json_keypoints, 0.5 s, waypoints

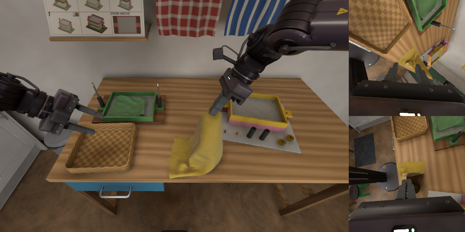R 467 -120 260, -13 44 -89, 98 -7 -17, 2. L 443 249 227, 19 -64 -74, 63 -50 60, 45. Base. Head 0 47. Camera 135 1 594, 68 0 -73, 0 -100 0
{"right": {"points": [482.4, -172.3, 366.5, 456.6, -119.1, 261.6, 478.0, -120.6, 257.8]}, "left": {"points": [420.1, 326.6, 315.7, 463.9, 233.2, 246.4, 422.9, 265.5, 207.5]}, "base": [0.0, 0.0, 0.000], "head": [-0.001, 0.820]}

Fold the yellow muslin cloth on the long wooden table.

{"right": {"points": [475.3, -229.7, 322.7, 455.0, -168.8, 220.8, 474.8, -170.1, 218.0]}, "left": {"points": [420.1, 326.1, 315.8, 464.0, 232.8, 246.4, 422.9, 265.1, 207.5]}}
